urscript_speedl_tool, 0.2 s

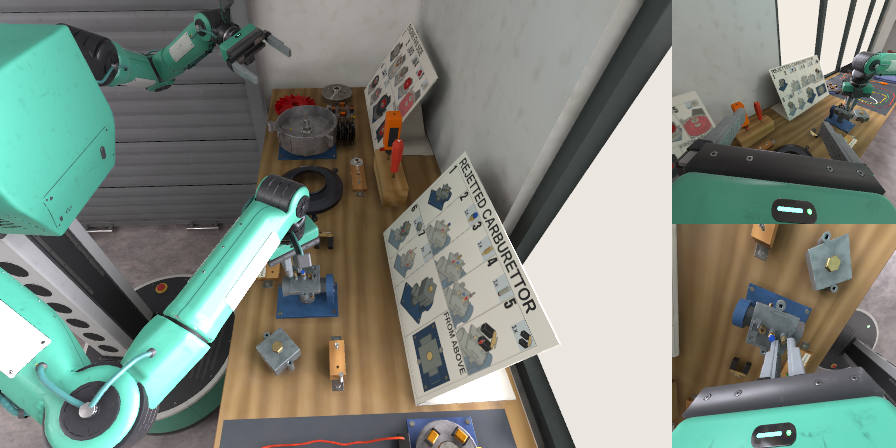R -93 635 434, 0 100 0, -83 -1 -56, 11. L -166 403 891, 77 23 -60, -64 22 -74, 110. Base. Camera 764, 0 75 66, 100 0 0

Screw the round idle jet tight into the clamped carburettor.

speedl(in_tool([-0.004, 0.003, 0.003, -0.01, 0.00, -0.15]), a=5) # right
rq_move(207) # right
speedl(in_tool([0.000, 0.000, 0.000, 0.00, 0.00, 0.00]), a=5) # left
rq_move(0) # left
set_base([0.000, 0.000, 0.00])
